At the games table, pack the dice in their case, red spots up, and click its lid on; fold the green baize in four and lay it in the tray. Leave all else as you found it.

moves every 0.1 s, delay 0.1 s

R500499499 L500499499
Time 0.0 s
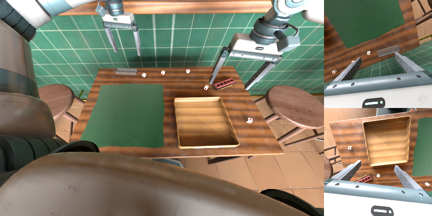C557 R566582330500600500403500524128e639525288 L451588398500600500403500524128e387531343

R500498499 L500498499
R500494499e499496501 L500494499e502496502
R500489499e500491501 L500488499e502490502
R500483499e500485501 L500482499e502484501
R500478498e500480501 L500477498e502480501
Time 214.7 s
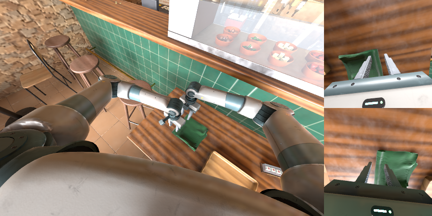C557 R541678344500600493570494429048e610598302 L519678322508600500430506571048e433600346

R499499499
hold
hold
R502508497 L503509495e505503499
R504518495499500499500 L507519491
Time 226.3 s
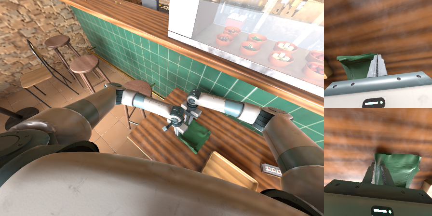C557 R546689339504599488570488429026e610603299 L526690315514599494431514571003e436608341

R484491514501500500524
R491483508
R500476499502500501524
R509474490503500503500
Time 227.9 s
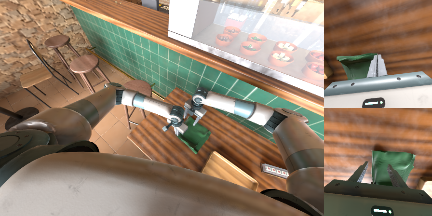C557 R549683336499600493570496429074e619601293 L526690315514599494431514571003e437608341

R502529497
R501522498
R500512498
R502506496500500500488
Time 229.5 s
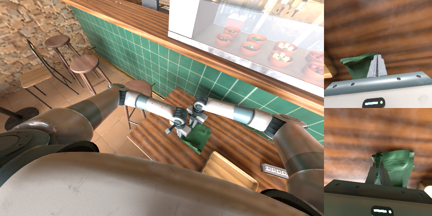C557 R555690331503599490570491429015e621604290 L530688311514599494431514571003e441610341

hold
R504504495498500499492
R504504495498501499492
R503504496498501499493
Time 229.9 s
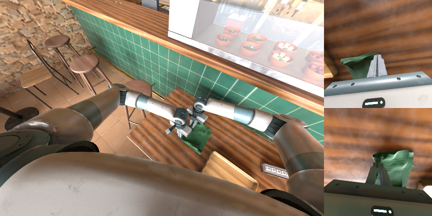C557 R555690330503599490570491429013e621604290 L531688311514599494431514571003e442610341

R503503496499501499493
R503500496499500499493 L500498499
R503493496e502493503 L501490499
R503483495 L502480497
R503471495 L506468494e509485509
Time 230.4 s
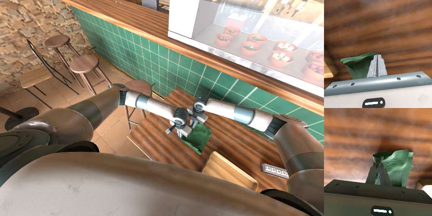C557 R556690329504599489570490429013e621602290 L531686311514599494431514571003e442608341

R505464493 L508462490e515483510
R506463493 L510460488
R506468494 L509465489
R503478496 L506477493
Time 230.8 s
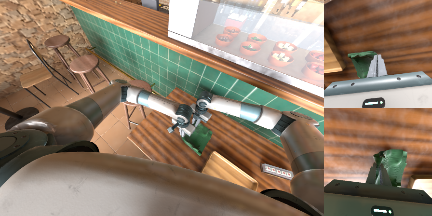C557 R557677327504599489570490429013e626597290 L534672307514599494431514571003e447603344

L503488496
hold
hold
hold
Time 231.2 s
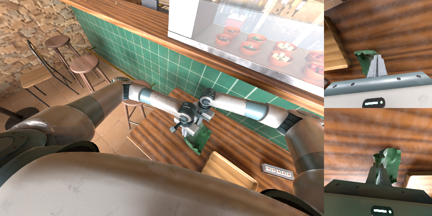C557 R558675327504599489570489429013e626595290 L535670306514599494431514571003e448602345

hold
R500490499 L500490498501500501500
R500481498501500501500 L501480497502500502500
R501472498 L503470496503500502500
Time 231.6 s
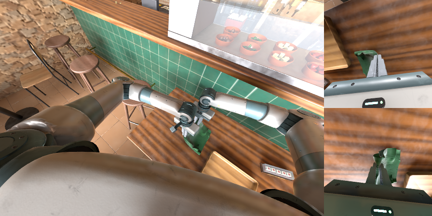C557 R558672327504599489570490429013e627594290 L535667306513599495431513571003e450601345

R501468498502500502500 L503466496503500503500
R501468498 L503466496503500503500
R501471498501500501500 L502469497502500503500
R500481499 L501480496
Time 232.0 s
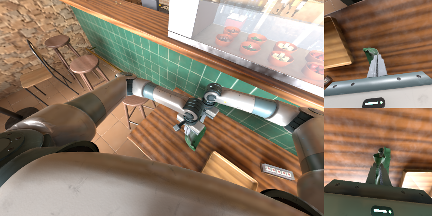C557 R559661326502600491570493429013e630590289 L536655305509600498430508571003e456595348

R499490499 L500489498501500501500
hold
hold
hold
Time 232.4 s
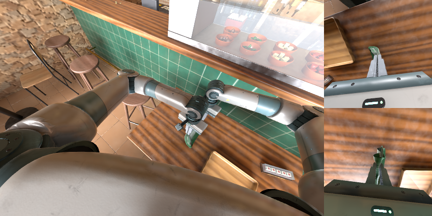C557 R559659326501600491570493429013e631589290 L536653305509600499430507571003e458594348

hold
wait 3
R500488498501500501500 L500488499501500501500
R501475498502500502500 L501475498502500502500e513481506
R502463498503499503500 L503462497503499503500
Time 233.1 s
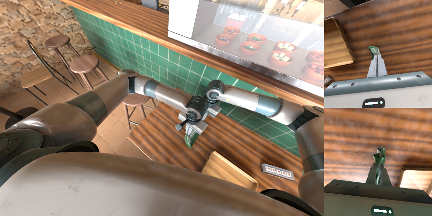C557 R559658326501600492570493429013e632587289 L537652305508600499430506571003e460591348

R503460499503497503500 L505459496503496503500
R502468503502490503500e508479501 L511466495502490503500e528467505
R502477509501483502500 L517477496501482502500e529470502
R501484514501474501500 L525484498501474502500
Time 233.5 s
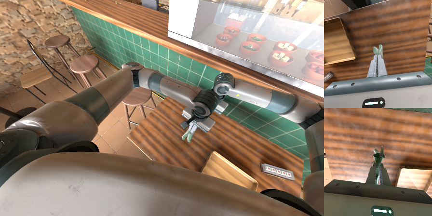C557 R560646327498600495575498434013e635580289 L539639304505600503425502566003e469581350

R501486516501468501500 L531486499501468501500e535482494
R501487514501470501500 L529487499501471500500e531478495
R500490510501477501500 L523489499501477500500e523480497
R499493505501487500500 L513493499500486500500
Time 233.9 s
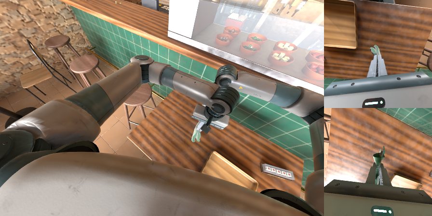C557 R561641332498600495593500463013e634576291 L549635303502600505407500537003e480574348

hold
hold
hold
R499499500500500500500
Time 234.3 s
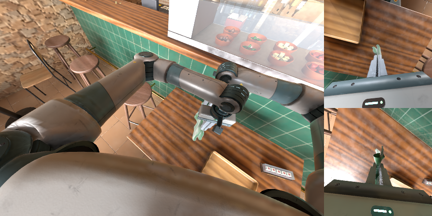C557 R561640333498600495596500470013e634575292 L552634303501600505404500529003e482573348

hold
hold
R499499499
B499499498
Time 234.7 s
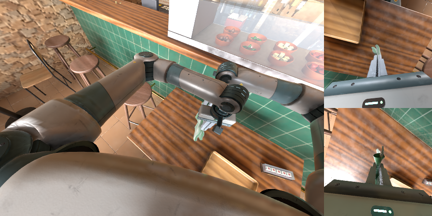C557 R561640333498600495596500470013e634575292 L552634303501600505404500529003e481573348

B493494491
B483487478
L501499496501500500500 B472479465
B463473454
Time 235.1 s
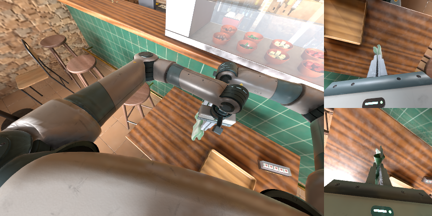C557 R561640331499600494596499470013e637575285 L552634302502600504404501529003e486573343

B456468446
B451465439
B448463435
B447463434
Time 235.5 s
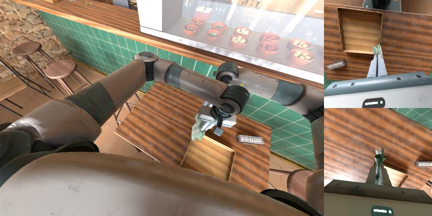C557 R561640332498600495596500470013e637575285 L552634303501600505404500529003e486573344

B449464436
B453467441
L497499500 B460471449
B468476459
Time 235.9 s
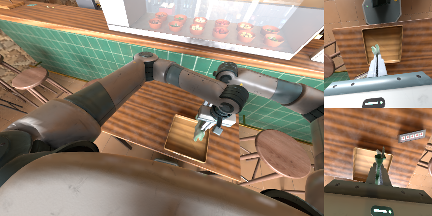C556 R560640333498600495595501470013e635575289 L551634304501600505404499529003e483573347

B477483470
B487491483
hold
hold
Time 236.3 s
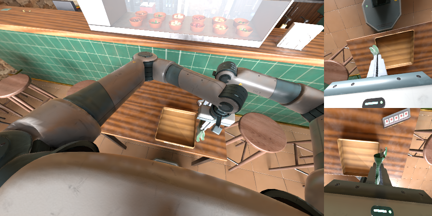C556 R560640334498600496595501470013e632575294 L551634305501600505404499529003e479573350

hold
hold
hold
hold
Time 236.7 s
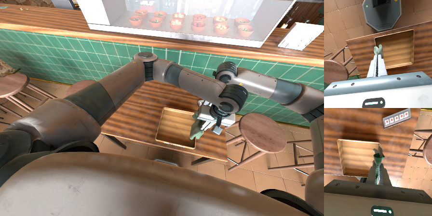C557 R561640333498600495596500470013e634575291 L552634303501600505404500529003e482573347

hold
hold
hold
hold
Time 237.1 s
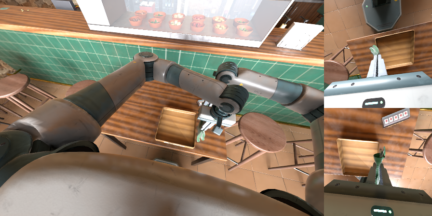C557 R561640333498600495596500470013e634575292 L552634303501600505404500529003e481573348

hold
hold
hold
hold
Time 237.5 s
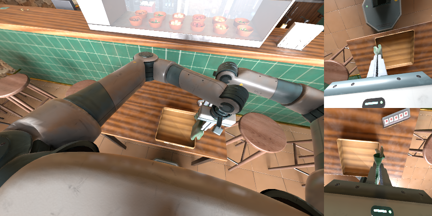C557 R561640333498600495596500470013e634575292 L552634303501600505404500529003e481573348

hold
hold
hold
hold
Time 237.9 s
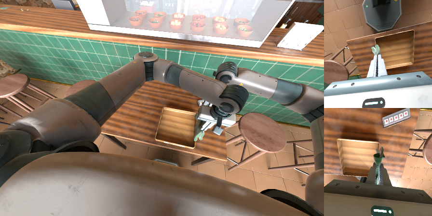C557 R561640333498600495596500470013e634575292 L552634303501600505404500529003e481573348

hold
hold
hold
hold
